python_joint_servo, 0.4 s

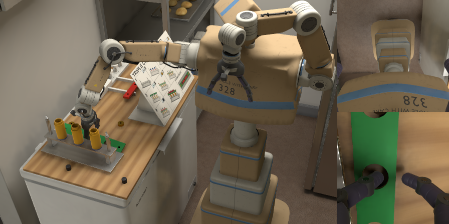R joints -58 129 -7 79 -42 30 -65, 236 -646 43, -30 -12 -95, -95 12 28, 23, tips 0 -20 146, 0 19 146. L joints 167 -14 -126 77 -28 83 -63, 284 -10 434, 0 0 -100, 0 -100 0, 126, tips 0 75 146, 0 -74 147. Torso joints 541. Base. Camera 1533 293 1390, -72 -31 -63, -36 93 -5
right.servo_j([-1.009, 2.243, -0.116, 1.377, -0.732, 0.530, -1.129])
right.gripper.move(0.023)
right.move_thumb(0.000, -0.020, 0.146)
right.move_index(0.000, 0.019, 0.146)
left.servo_j([2.920, -0.237, -2.198, 1.345, -0.492, 1.456, -1.097])
left.gripper.move(0.126)
left.move_thumb(0.000, 0.075, 0.146)
left.move_index(0.000, -0.074, 0.147)
torso.move(0.541)
base.move(0.000, 0.000, 0.000)

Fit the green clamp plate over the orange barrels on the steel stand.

right.servo_j([-1.024, 2.240, -0.110, 1.373, -0.726, 0.528, -1.128])
right.gripper.move(0.017)
right.move_thumb(0.000, -0.014, 0.146)
right.move_index(0.000, 0.015, 0.146)
